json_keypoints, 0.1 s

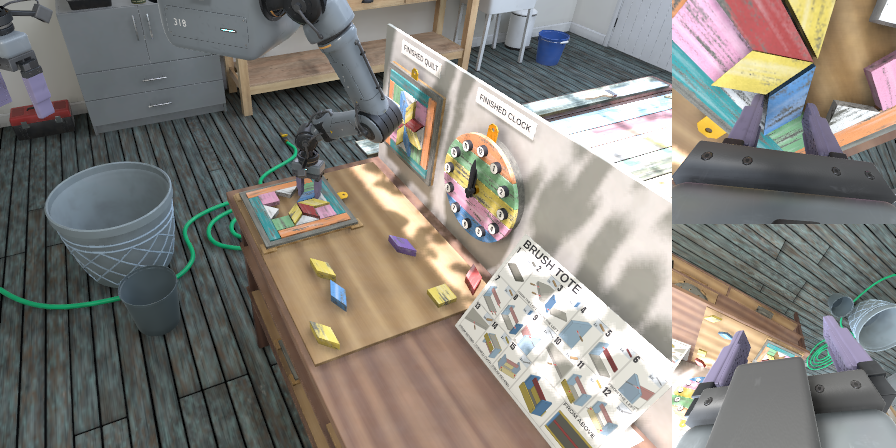R 529 -77 635, 0 0 -100, 0 -100 0, 94. L -163 122 52, 0 0 -100, 5 -100 0, 49. Base. Camera 1057 757 1034, -71 -31 -63, -41 91 1
{"right": {"points": [528.8, -77.0, 754.9, 528.7, -19.9, 634.9, 528.8, -133.9, 634.8]}, "left": {"points": [-162.9, 122.4, 171.7, -161.0, 87.7, 51.8, -164.5, 156.5, 51.6]}, "base": [0.0, 0.0, 0.000]}

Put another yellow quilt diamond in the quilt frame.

{"right": {"points": [529.0, -76.8, 754.7, 528.9, -19.7, 634.7, 528.9, -133.7, 634.6]}, "left": {"points": [-162.7, 122.4, 171.8, -160.7, 85.1, 51.8, -164.4, 159.2, 51.7]}, "base": [-0.1, 0.0, 0.000]}
